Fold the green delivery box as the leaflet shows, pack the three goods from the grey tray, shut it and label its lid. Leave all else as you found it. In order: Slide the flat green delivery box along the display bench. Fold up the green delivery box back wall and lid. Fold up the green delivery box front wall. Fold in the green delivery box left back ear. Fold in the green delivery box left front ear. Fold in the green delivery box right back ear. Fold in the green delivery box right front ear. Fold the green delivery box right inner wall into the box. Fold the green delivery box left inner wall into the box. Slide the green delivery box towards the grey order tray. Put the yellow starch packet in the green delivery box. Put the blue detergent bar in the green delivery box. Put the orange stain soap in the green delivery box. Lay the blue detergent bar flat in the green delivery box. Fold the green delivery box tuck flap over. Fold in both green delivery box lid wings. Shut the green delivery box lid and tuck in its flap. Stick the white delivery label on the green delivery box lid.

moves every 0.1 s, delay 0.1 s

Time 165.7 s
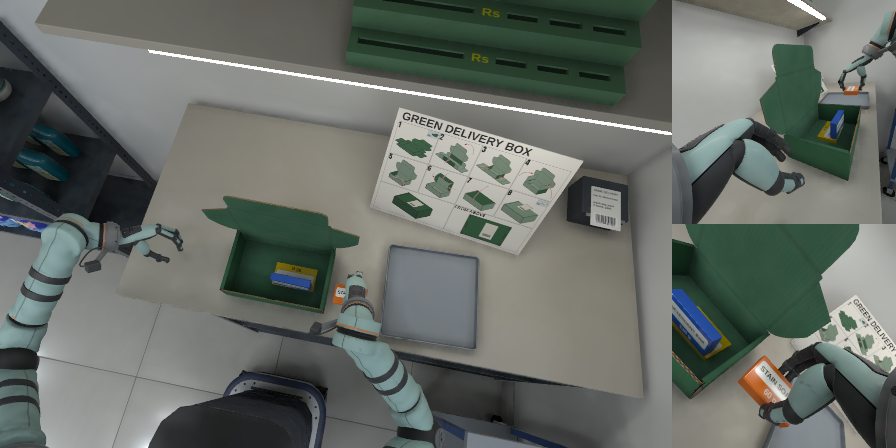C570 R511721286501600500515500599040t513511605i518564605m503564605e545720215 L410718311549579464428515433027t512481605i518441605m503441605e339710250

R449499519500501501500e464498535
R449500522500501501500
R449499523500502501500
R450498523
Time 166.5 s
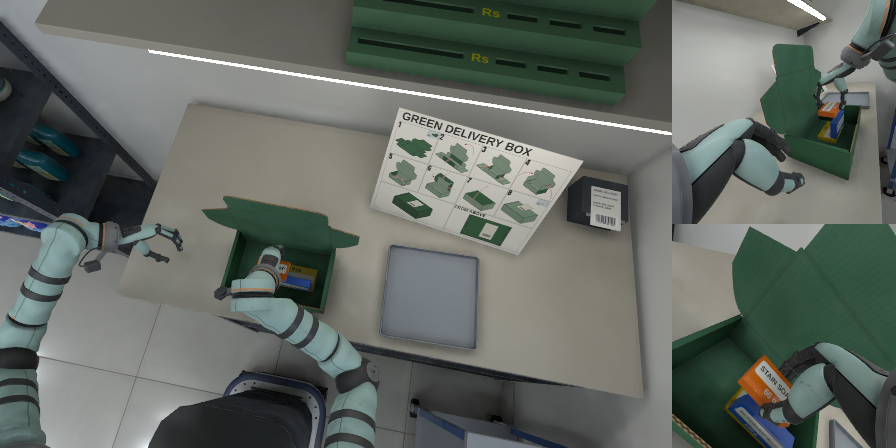C570 R466722304501600499520500598040t513511605i518564605m503564605e514713242 L409718311549579464428515433027t512481605i518441605m503441605e338710250

R476535509e492494506
R487546504e495507496
R494549500e498511492
R499536499
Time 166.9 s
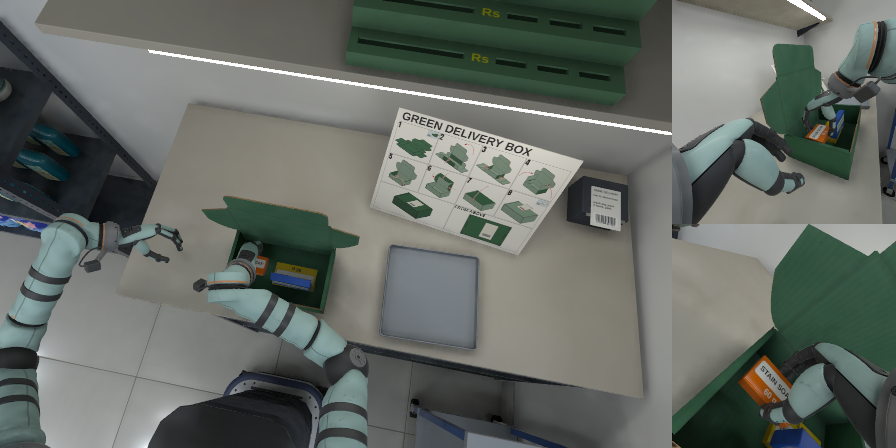C570 R453737309501600500521500598040t513511605i518564605m503564605e510709246 L410718311549579464428515433027t512481605i518441605m503441605e338710250

R501520499500500501500
R502508499
hold
hold
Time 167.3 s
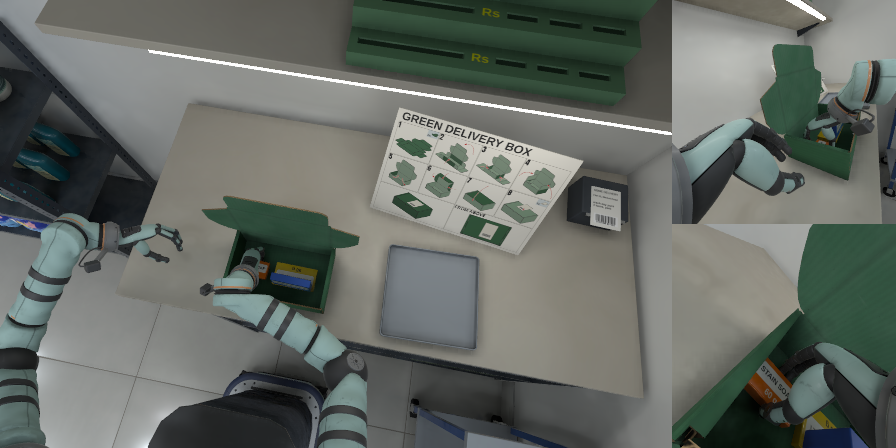C570 R452748309500600500521500598040t513511605i518564605m503564605e509712244 L410718311549579464428515433027t512481605i518441605m503441605e339710250

Rt500509499i499494499m501497499
R501500499t500503500i500498500m500499500
R501499499t500499500i500501500m500501500
R501495499t500499500i500502500m500501500
R502481498t500498500i500502500m500502500
R502465497t500498500i500502500m500503500
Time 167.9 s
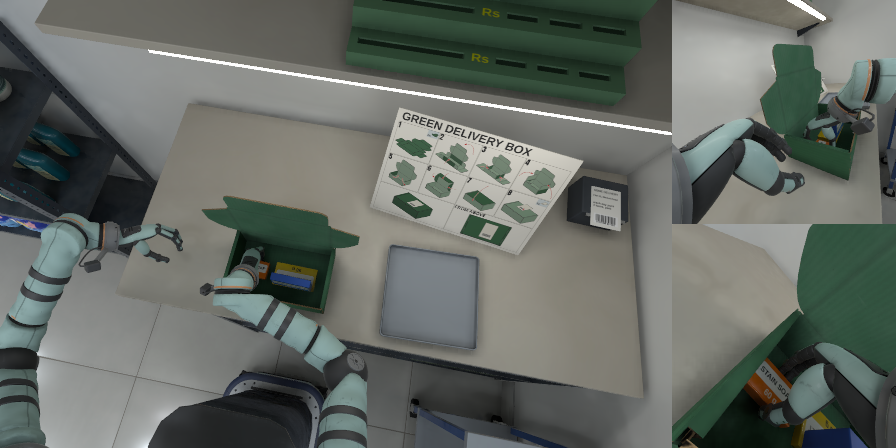C570 R452747309500600500521500598043t513509605i518566605m503565605e509712244 L410718311550579464428515433027t512481605i518441605m503441605e339710250

R502458494t500495500i500506500m500507500e500490507
R502460492t500497500i500506500e502487509
R502476494e503489507
R502491497m500502500
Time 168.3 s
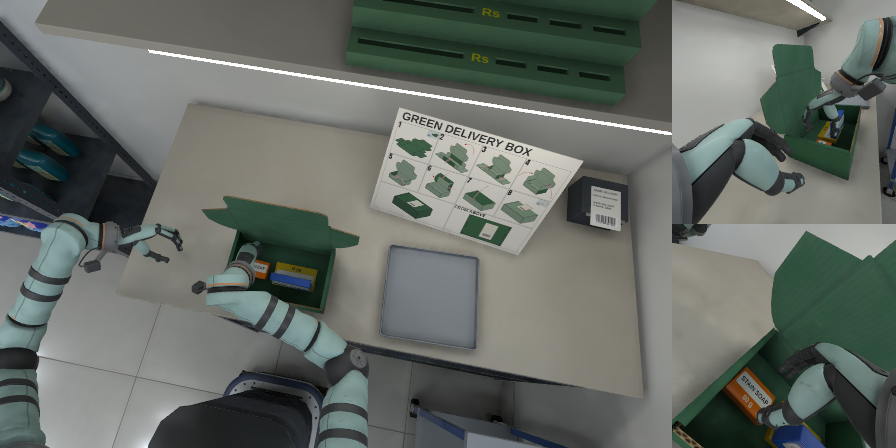C570 R453732307500600500521500598052t513506605i518571605m503571605e510708247 L410718311550579464428515433027t512481605i518441605m503441605e338710250

hold
hold
hold
hold
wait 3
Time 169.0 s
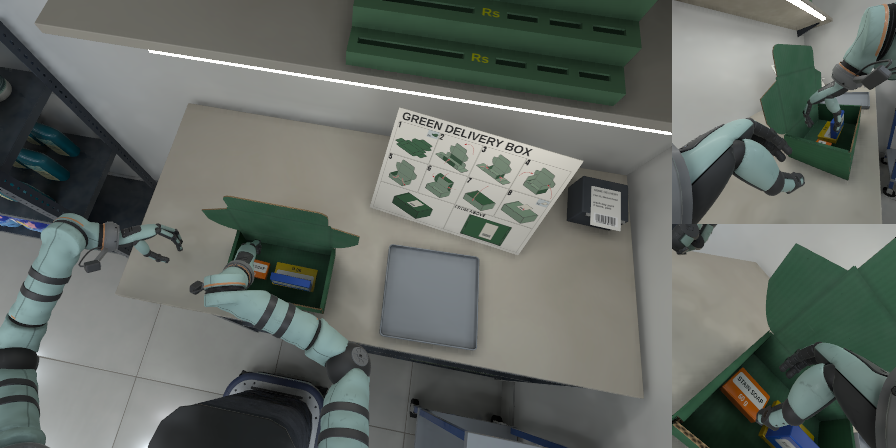C570 R453730307500600500521500598054t513506605i518573605m503573605e511707247 L410718311550579464428515433027t512481605i518441605m503441605e338710250

R512497494499500500500t500505500i500495500m500494500
R523496489498500500500t500510500i500489500m500489500
R527496487498500500500t500511500i500489500m500489500
R527495488498500500500t500503500i500498500m500499500
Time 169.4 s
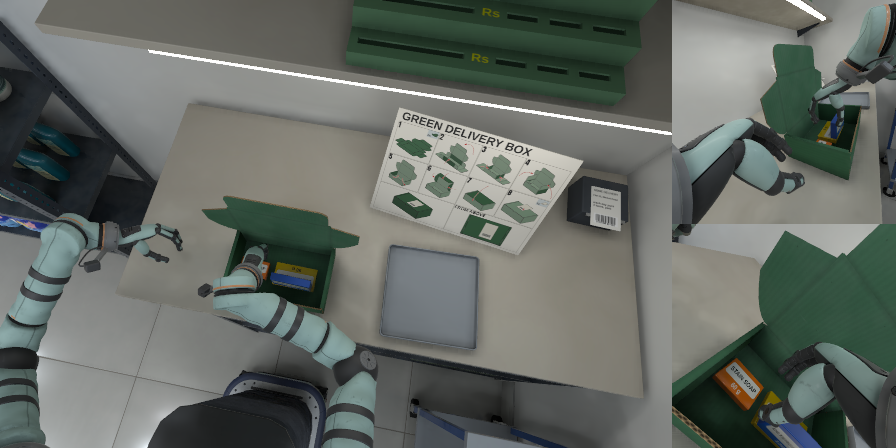C570 R459729304500600498521502598041t513512605i518565605m503565605e515708246 L409718311550579464428515433027t512481605i518441605m503441605e338710250

R527495489498500501500t500507499i500496499m500498499
R527496488497500501500t500502500i500498500m500498500
R526496488m500498500
R524498489498500500500t500505499i500495500m500497500
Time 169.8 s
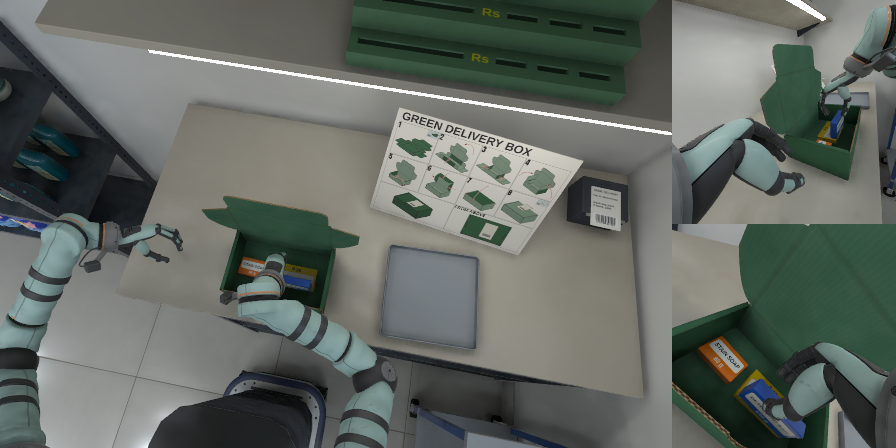C570 R471728299499600495520505598031t513517604i518561605m503562605e524710241 L410718311550579464428515433027t512481605i518441605m503441605e338710250

R515507493497500500500t500501500i500499500m500499500
R506516497497500500500i500501500
R501521499498500500500
R501520501498501500500
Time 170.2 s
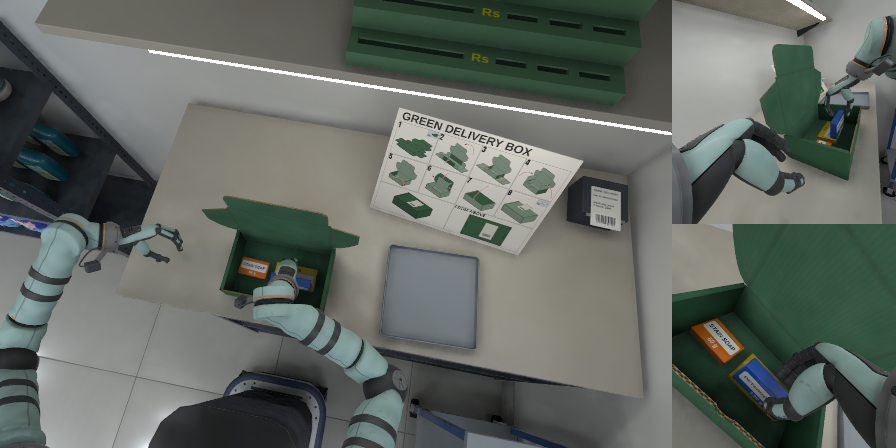C570 R476733297498600491520509598029t513519604i518560605m503561605e529712237 L410718311549579464428515433027t512481605i518441605m503441605e338710250

R502512505498500500500
R503504509498500501500
R503500511498500501500
R503499510498500501500
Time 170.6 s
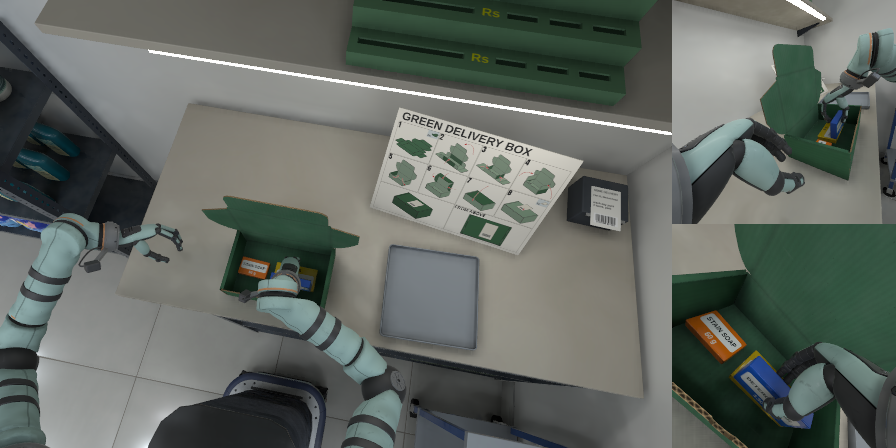C570 R477738300498599488521512597030t513518605i518561605m503561605e529713237 L410718311549579464428515433027t512481605i518441605m503441605e338710250

R502499506
hold
hold
hold
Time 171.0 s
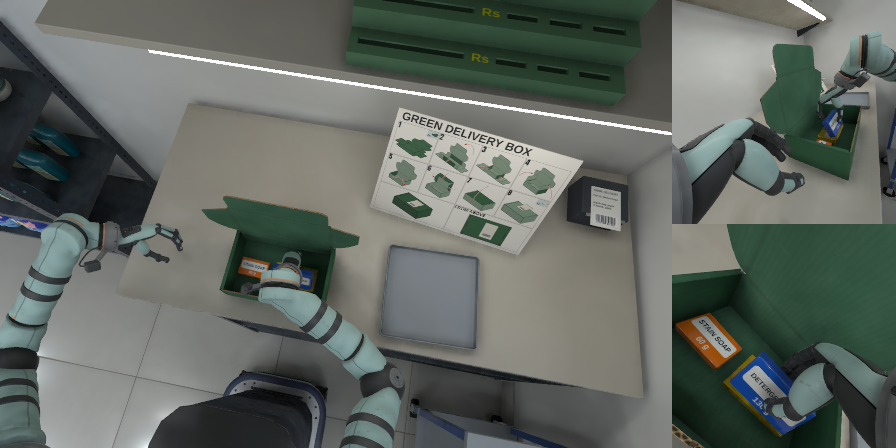C570 R477738303497599486521514597030t513518605i518561605m503561605e528712238 L410718311550579464428515433027t512481605i518441605m503441605e338710250

hold
hold
R501500500499500500500t500494500i500505500m500506500
R501502502498500500500t500489500i500511500m500511500
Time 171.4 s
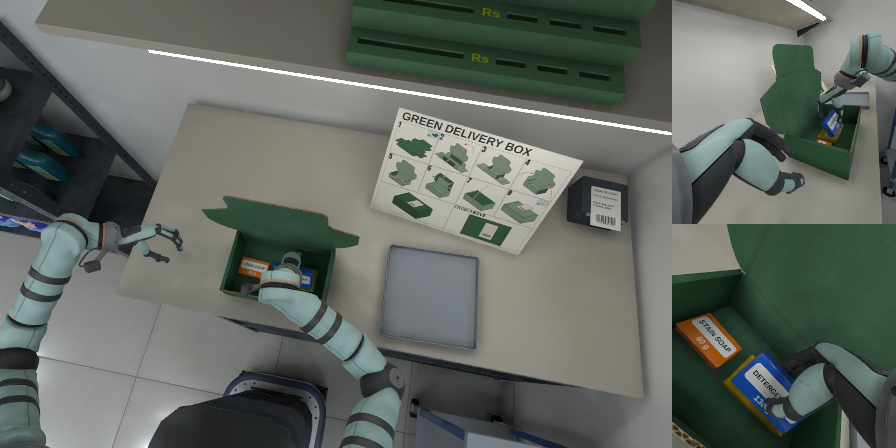C570 R477738302497599486521514597030t513518605i518561605m503561605e528712238 L410718311549579464428515433027t512481605i518441605m503441605e338710250

R501503502t500488500i500512500m500512500
R501503502t500491500
R501503501i500504500
R501504500i500502500
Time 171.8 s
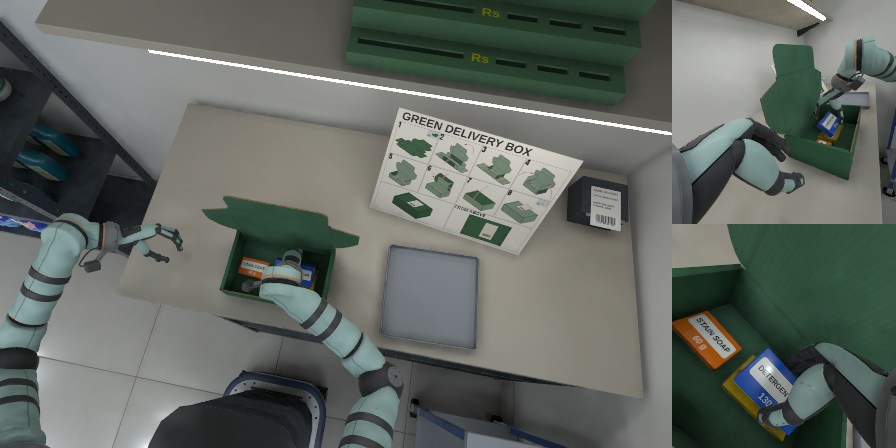C570 R477740304497599485521516597055t513506605i518574605m503573605e527712238 L410718311550579464428515433027t512481605i518441605m503441605e338710250

R501505500
R501504500
R501503500
R501502500
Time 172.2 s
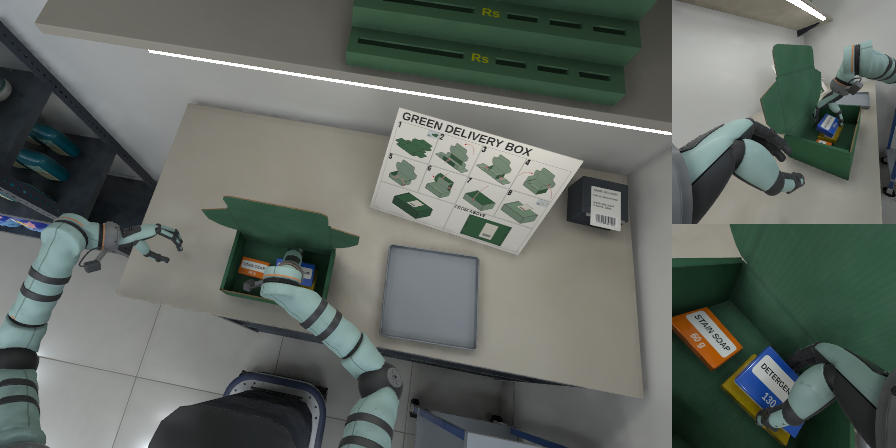C570 R477742305497599485521516597057t513504605i518575605m503574605e527713238 L410718311549579464428515433027t512481605i518441605m503441605e338710250

R502499502i500499500
R502493503
R501478500502500500500
R501465496505500499500i500499500
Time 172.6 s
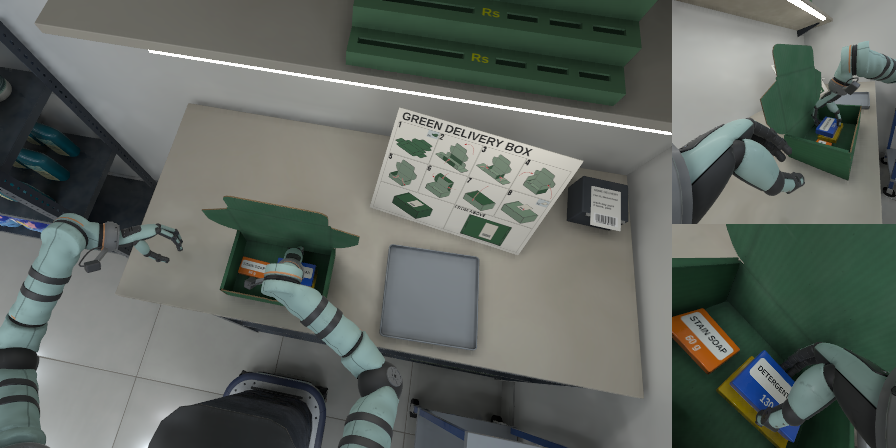C570 R478741306497599485521515597057t513504605i518575605m503574605e527712239 L410718311549579464428515433027t512481605i518441605m503441605e338710250

R501460491510500498500
R500462488512500498500
R500476491508500498500
R500491496503500499500
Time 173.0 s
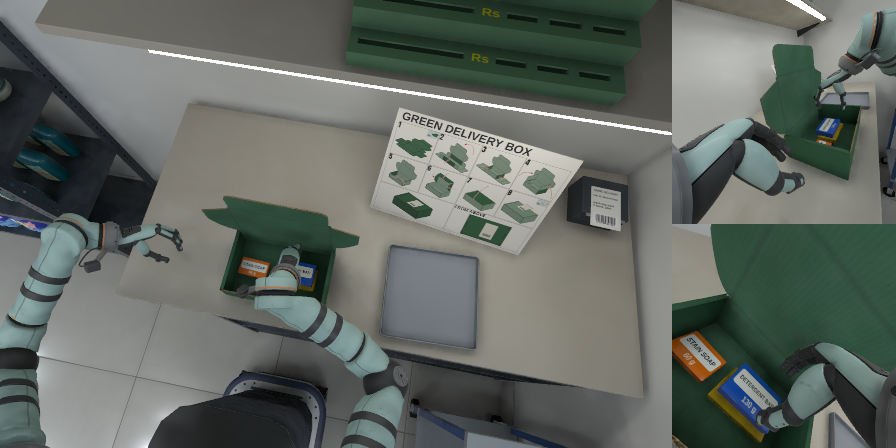C570 R478725303500600499521501598057t513504605i518574605m503574605e529710239 L410718311550579464428515433027t512481605i518441605m503441605e338710250

hold
hold
hold
hold
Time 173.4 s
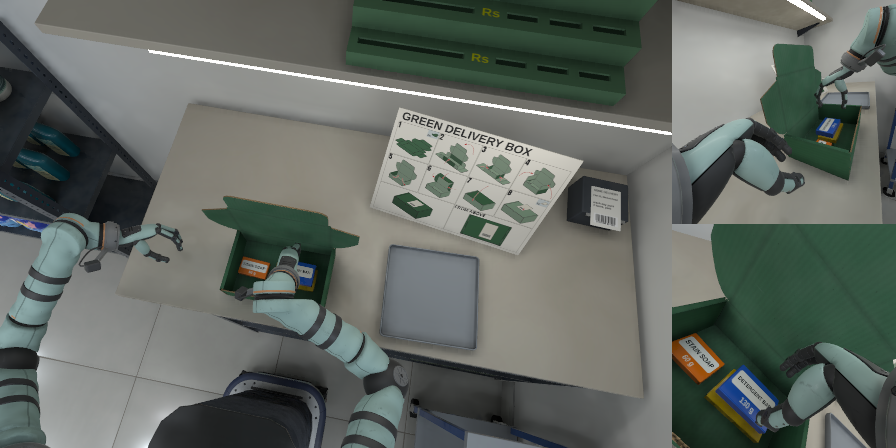C570 R478725303500600500521500598057t513504605i518574605m503574605e529709239 L410718311550579464428515433027t512481605i518441605m503441605e339710250

R494479496505500501500t500505500i500495500m500494500 L503501502492493496500t500505500i500495500m500495500
R486460494510499502500t500510500i500489500m500489500e496489510 L506504507484487493500t500510500i500490500m500489500
R483453493512499503500t500511500i500489500m500489500 L506506509481484492500t500515500i500485500m500485500
R484453493511499503500t500501500i500499500m500499500 L506506508480484491500t500517500i500483500m500483500
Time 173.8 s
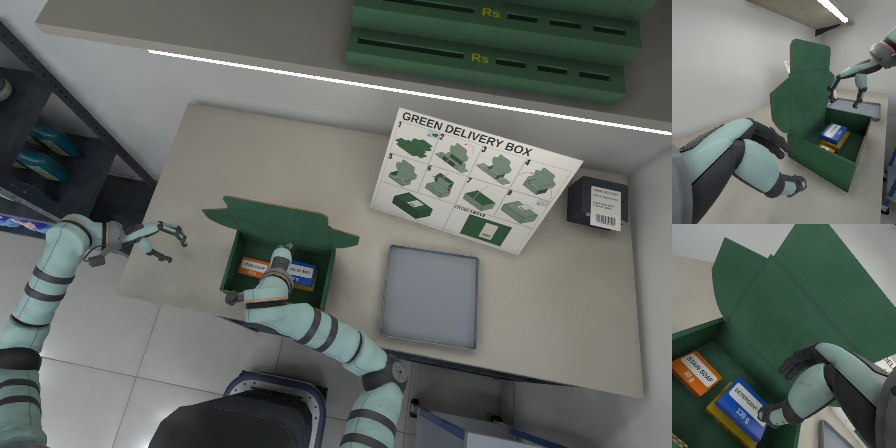C570 R474714302498599510520491598044t513510605i518567606m503567605e528707241 L411720313559570459438508422040t512487605i518434606m503434606e339711250

R484453494511499503500t500506499i500497499m500498499 L507506507480484491500t500518499i500482499m500482499
R483454493512499503500t500502500i500497500m500497500 L507505507481484492500t500516498i500486498m500484499
R484454493512499503500t500504500m500496500 L507506507481484492500i500491498
R484454494511499502500t500502500m500499500 L507506507481484491500i500496499
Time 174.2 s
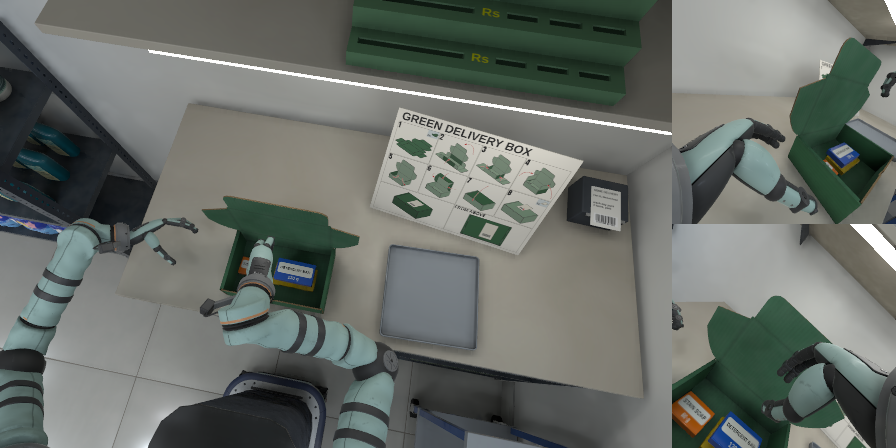C570 R466694300494596527519474595034t513515604i518562605m503563605e523701247 L415722317577548458458488410081t512507604i518414604m503413605e340713248

R485457501510499502500t500507499i500495499m500498500 L507506507481484491500i500498500m500499500
R486461510508499502500t500501500i500500499m500499500 L507505506481484492500
R487467523i500501500 L507506506481484492500
R489473534m500501500 L509506506482485492500
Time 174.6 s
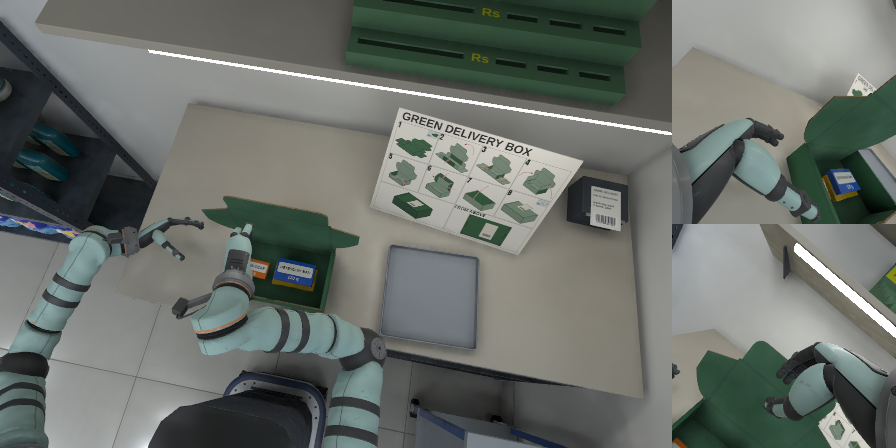C570 R459676304491592539519463591028t513519604i518560605m503561605e517692253 L418725320591526468477465409081t512510603i518410604m503410605e341715247

R495484540 L517509506486488494500e511509501
R502495539 L525513505490491496500
R505500524 L533515505495495498500
R504500508 L536515504
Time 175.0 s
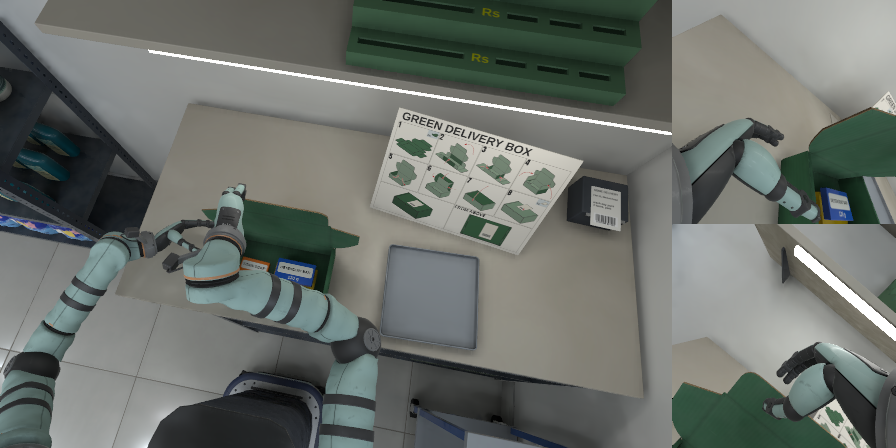C570 R457671320491592539519464591031t513518605i518561605m503562605e513682257 L427730324597512479488449415081t512510603i518411604m503411605e345719247

L525510501
L512505499
L504500499
hold
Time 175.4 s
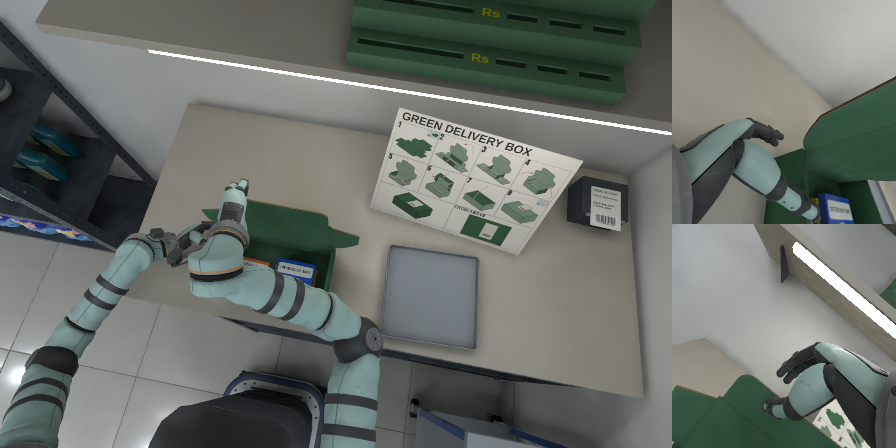C570 R457671321491592539519463591031t513518605i518561605m503562605e514681257 L436734325597512480489449415081t512510603i518411604m503411605e352722249

hold
hold
hold
R501498498
L502498499
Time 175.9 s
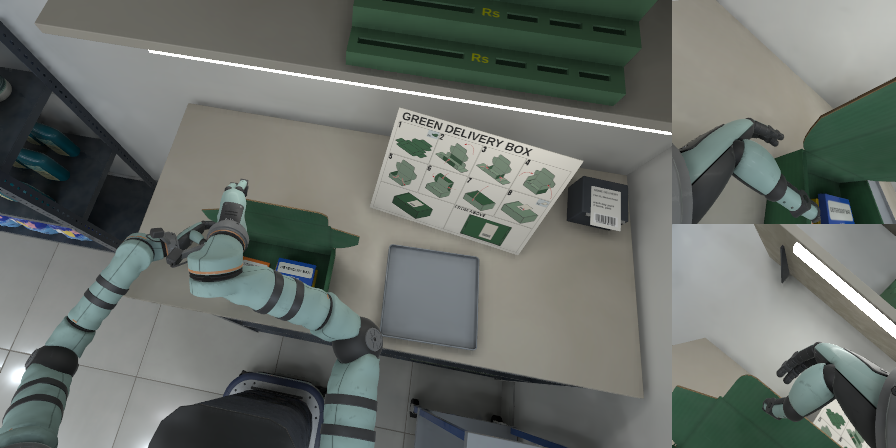C570 R457671321491591539519463591031t513518605i518561605m503562605e514681257 L436734325597512480489449415081t512510603i518411604m503411605e352722249

hold
R501498498
hold
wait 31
R500507501t500505500i500496500m500496500 L514499495
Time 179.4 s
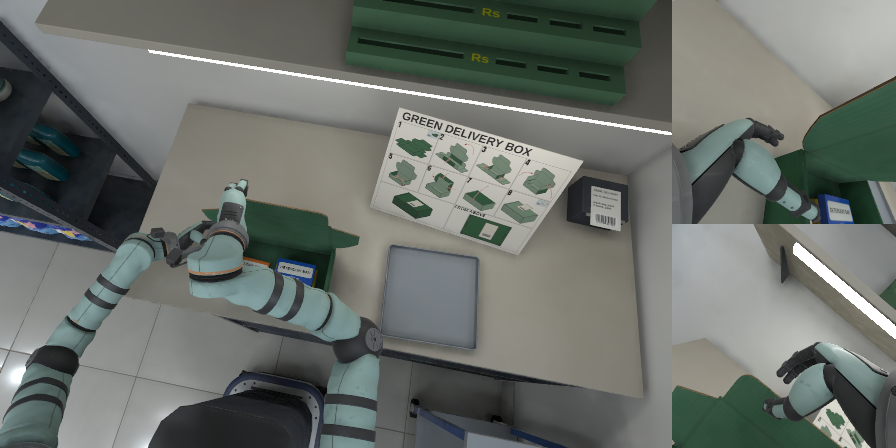C570 R457671321491591539519463591031t513518605i518561605m503562605e514681257 L436734325597512480489449415081t512510603i518411604m503411605e353722249

R499514505499501500500i500495500m500495500 L526501491
R500515506t500505500i500495500 L525501491
R500512504t500505500i500495500m500495500e503503499 L517500493
R500509502t500504500i500495500m500495500 L514500493
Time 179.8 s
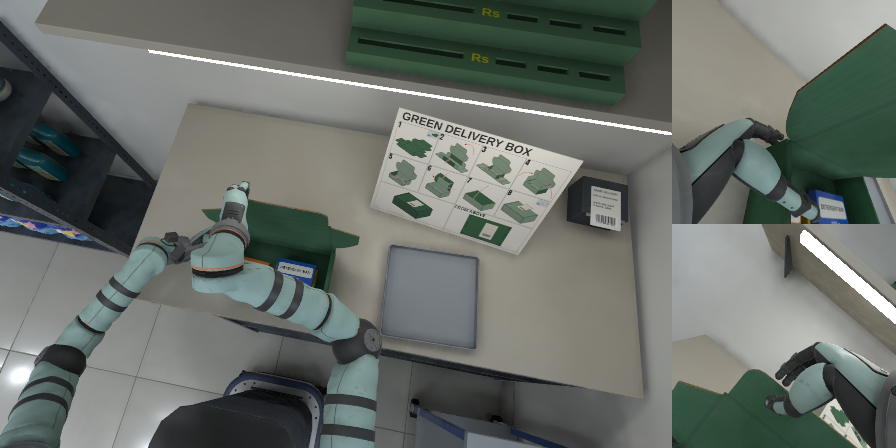C570 R457677324491592538520464591021t513523605i518556605m503557605e514684257 L445735322597512480489449415081t512510603i518411604m503411605e356723250

R500507501t500504500i500495500m500501500 L513499493
R500504501t500504500i500501500m500502500 L508499496
R500503501t500504500
R500502500t500505500 L501498498
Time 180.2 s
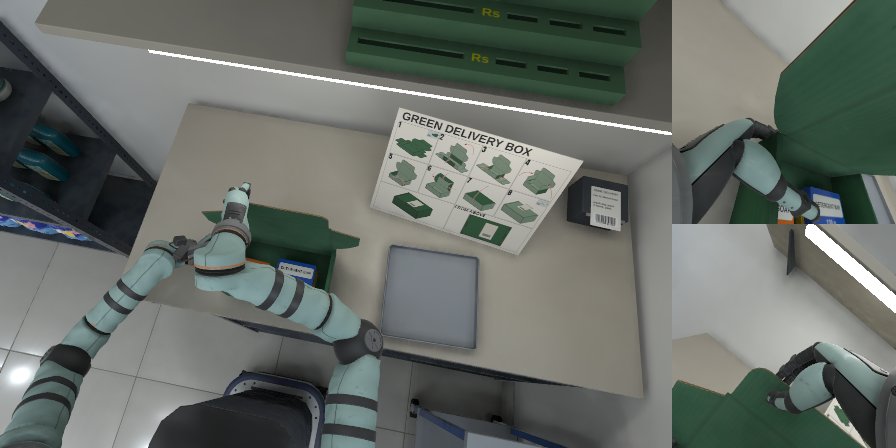C570 R457680325491592538520464591015t513527605i518553605m503557605e514684256 L448735321597512480489449415081t512510603i518410604m503410605e358724250

R500501499t500505500
R501500499t500505500
R501500498502500500500t500505500 Li500501500
R500501491511500498500t500505500
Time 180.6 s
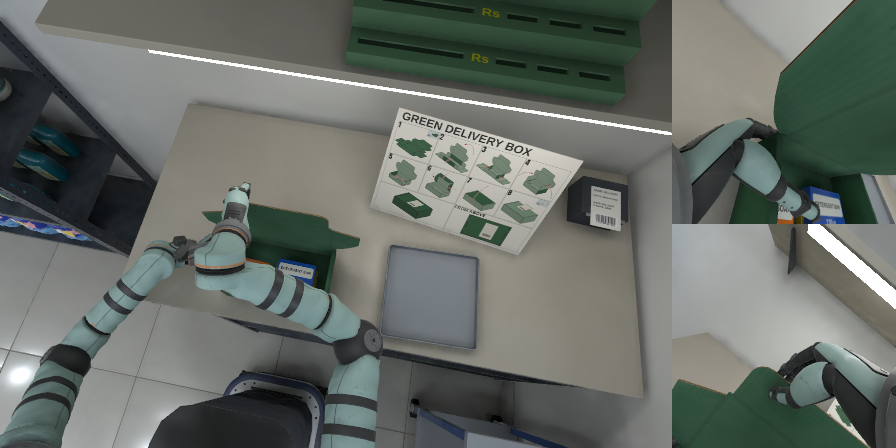C570 R456681325491592539520463591010t513533605i518555605m503557605e514685256 L448735320597512480489449415081t512510603i518410604m503410605e358724250

R498502483521500496500t500509496i500493498m500496499
R497505479527500495500t499502500i500497500m500498500
R497508480529500494500i500501500m500496500e517516489
R497513484528500494500t499495501i500501500m500496500e516512490
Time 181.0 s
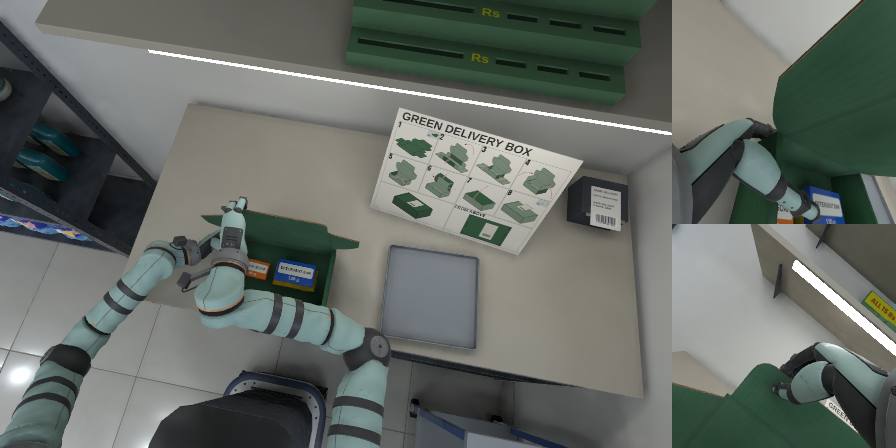C570 R455683320497575566516435574003t513538604i518554605m503555605e519692253 L448735320597512480489449415081t512510603i518411604m503410605e358724250

R498517488527500494500t500497500m500496500e513512491
R499520492525500495500i500499500m500495500e509512492
R500522497523500496500i500498500m500495500
R501524503519500496500t500499500i499497499m500495500
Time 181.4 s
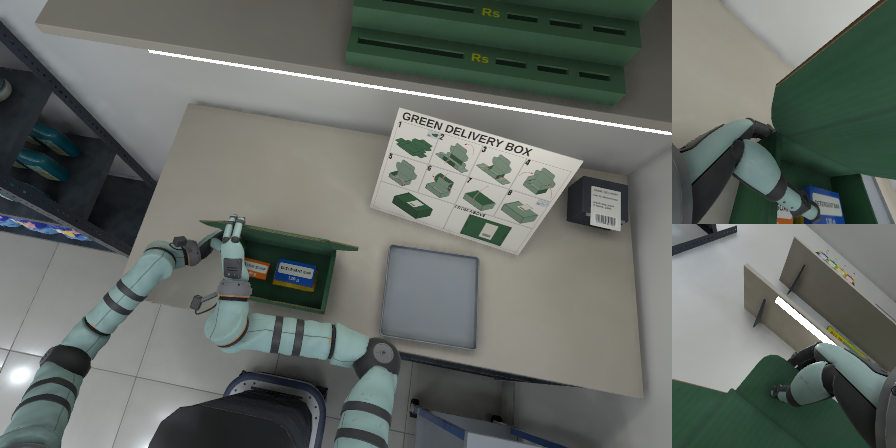C570 R454689315502543590510410543008t513534604i518561606m503550605e524697249 L448735320597512480489449415081t512510603i518411604m503410605e358724250

R502526507516500496500t501510496i499489497m500498498 L501499500
R503527510513500496500t503524488i499480494m501492495
R503524511510499497500t505534478i499474490m501487492
R503520511507500499500t504527481m501482491e494504500
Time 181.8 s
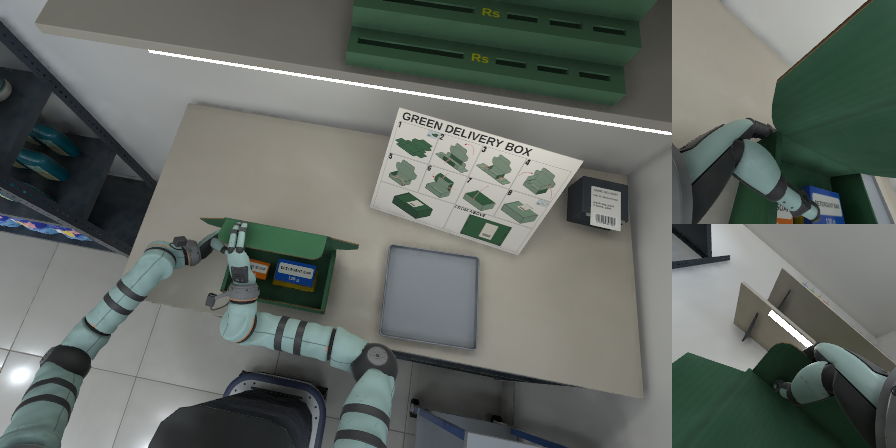C570 R455697318503521598504402521000t514544600i518554604m504554606e523702247 L449735320597512480489449415081t512510603i518411604m503410605e358724250

R503520511503500499500t504523483i499477490m500481492
R503518510500500499500t504520485
R502514507497501500500i499472489 Lm500502501
R501499501499500501500
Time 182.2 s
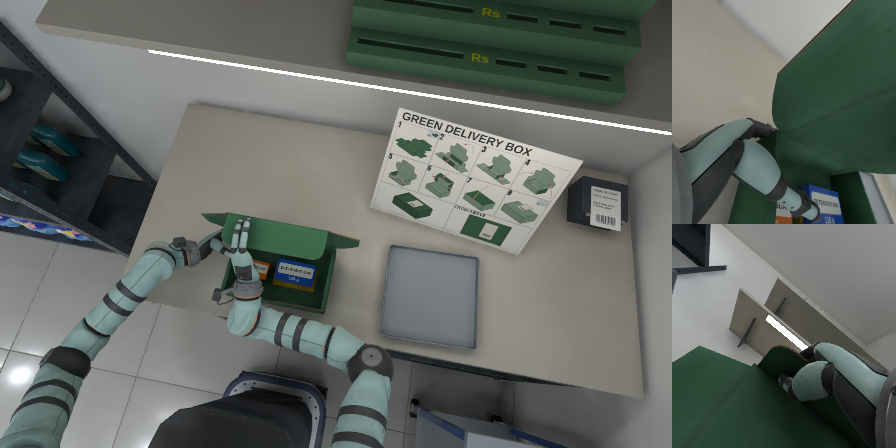C570 R455700320503512599503401512000t513550598i516561605m500561608e521702247 L448735320597512480489449415081t512510603i518410604m504409605e358724250

Lm500502501
Lm500502500
R502503502 Lm500501500
hold
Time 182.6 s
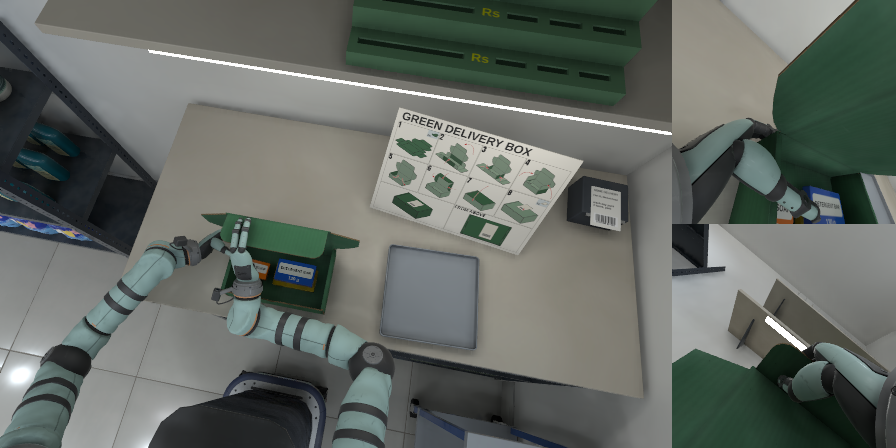C570 R455698319502512599503401512000t513550598i517558605m500558607e522702247 L449735320597512480489449415081t512511603i518411604m504411605e358724250

L500499500m500499500
hold
R502504502498501500500
hold
hold
hold
hold
hold
hold
hold
hold
hold
hold
hold
hold
hold
hold
hold
hold
hold
hold
hold
hold
hold
hold
hold
hold
hold
hold
hold
hold
hold
hold
hold
hold
Rt505520484
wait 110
Rt506521483m504479491
hold
hold
hold
hold
hold
hold
hold
hold
hold
hold
hold
hold
hold
hold
hold
hold
hold
hold
hold
hold
hold
hold
hold
hold
hold
hold
hold
hold
hold
hold
hold
hold
hold
hold
hold
hold
hold
hold
hold
hold
hold
hold
hold
hold
hold
hold
R503499501497500501500t504515489i500481494m503485495
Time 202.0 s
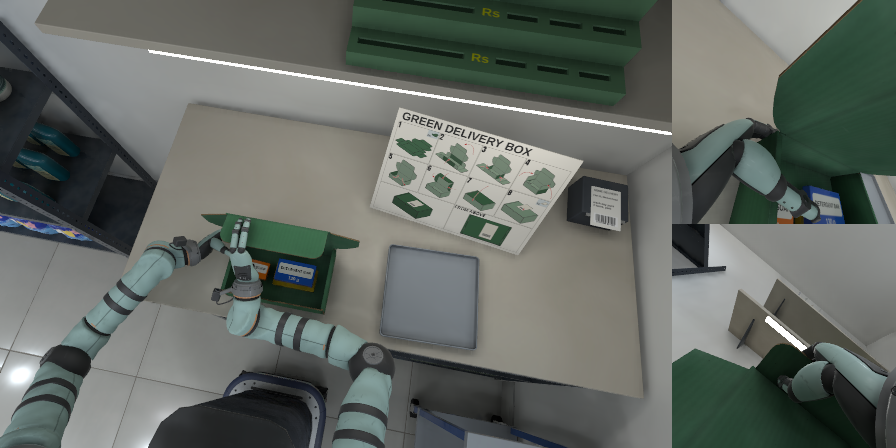C570 R455698319503512599503401512000t513549598i517558605m500558607e522702247 L448735320597512480489449415081t512510603i518411604m504410605e358724250

R504494500495501501500t501505497i500494499m501495499
R505490499495501501500t500500499i500501500m499501500
R505487498495501501500t500500499i500503500m499503500
R503486498489501502500t500500499i500503500m499504500e505490503 Lm500501500
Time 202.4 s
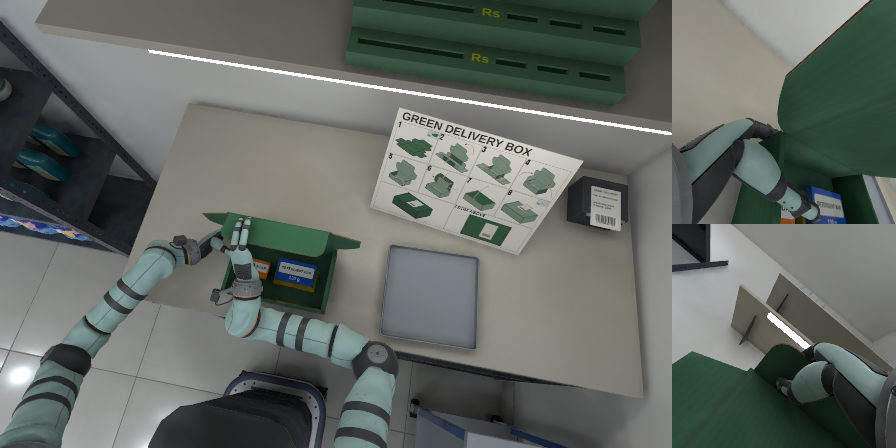C570 R456696319503518598504402518000t513545600i517558605m500557607e524701247 L448735321597512480489449415081t512510603i518411604m504410605e358724250

R502488500482500503500t500501499i500503500m500504500e504489503
R501490499480500504500t500493501i500506500m500505499e503492502
R500490497482500504500t500477503i500512500m502506499e500494503
R499488494485500503500t500473503i501511500m503503499
